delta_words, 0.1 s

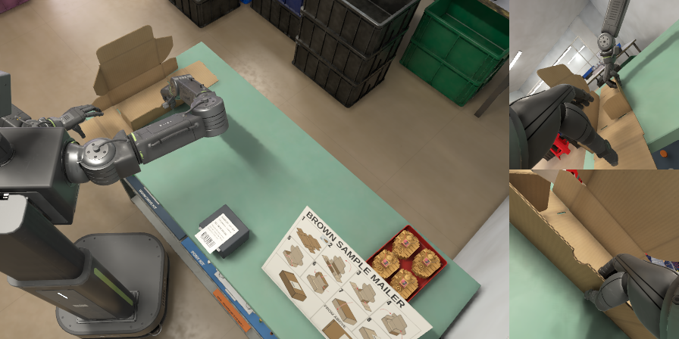R -267 1258 962, 5 100 -4, -69 6 72, 0, tips 13 32 103, 17 41 102, 5 42 103, -10 40 100, -23 43 92. L -509 1171 805, 31 88 35, -60 47 -65, 81, tips 13 11 103, 18 -89 104, 3 -89 105, -11 -90 102, -24 -88 86. Base. Camera 2084, 4 88 48, 100 -4 0

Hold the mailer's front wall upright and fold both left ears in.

R down 13 near 2 tipnear 1t506538475i500484491m499492496r500499500l500500500 L left 13 down 4 away 8 tipnear 1 ccw 2 close 4t500492502i500510502m500506500r500505500l501504502 B500500500
